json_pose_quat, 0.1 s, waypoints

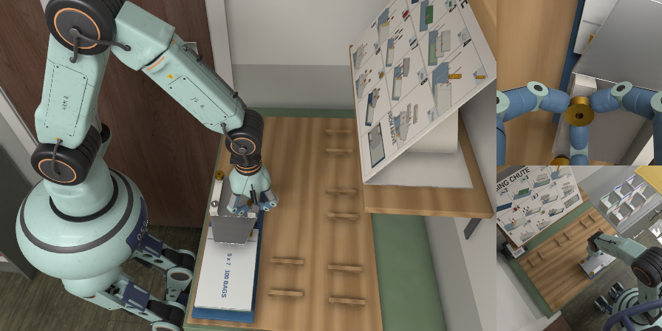R 379 0 98, 0 0 -100, -96 27 -1, 21, tips 0 -18 133, 16 9 133, -17 9 133. Base. Camera 482 -574 932, -12 64 -76, 99 11 -6
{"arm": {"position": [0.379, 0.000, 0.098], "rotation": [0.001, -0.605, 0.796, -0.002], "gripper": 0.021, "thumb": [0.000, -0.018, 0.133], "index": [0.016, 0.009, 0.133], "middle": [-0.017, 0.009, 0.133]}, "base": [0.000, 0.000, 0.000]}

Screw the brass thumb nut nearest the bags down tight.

{"arm": {"rotation": [0.001, -0.601, 0.799, -0.002], "gripper": 0.006, "thumb": [0.000, -0.017, 0.131], "index": [0.012, 0.007, 0.130], "middle": [-0.012, 0.007, 0.130]}, "base": [0.001, 0.000, 0.000]}
